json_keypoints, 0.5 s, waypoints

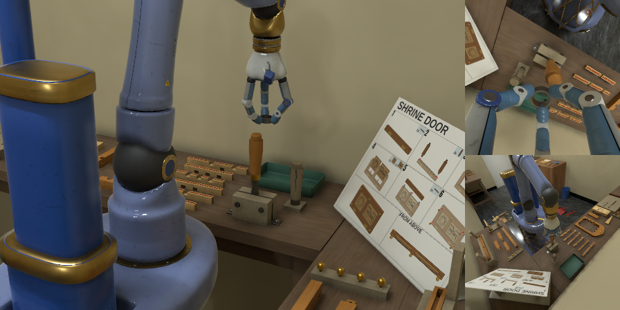R 439 -49 246, 1 0 -100, 0 100 0, 24, tips 0 -21 146, 15 9 146, -18 10 146. Base. Camera -808 -655 723, 81 45 -38, 49 -87 1
{"arm": {"points": [437.1, -48.5, 366.4, 438.8, -70.9, 246.5, 438.8, -27.2, 246.3], "thumb": [0.0, -20.9, 145.8], "index": [15.5, 8.8, 145.7], "middle": [-18.2, 10.4, 145.8]}, "base": [0.0, 0.0, 0.000]}

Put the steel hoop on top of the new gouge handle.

{"arm": {"points": [419.7, -36.2, 350.4, 420.4, -51.1, 230.4, 420.3, -21.8, 230.3], "thumb": [0.0, -8.7, 140.3], "index": [-0.4, 0.4, 136.7], "middle": [-2.1, 0.6, 136.9]}, "base": [-0.4, -0.1, 0.000]}
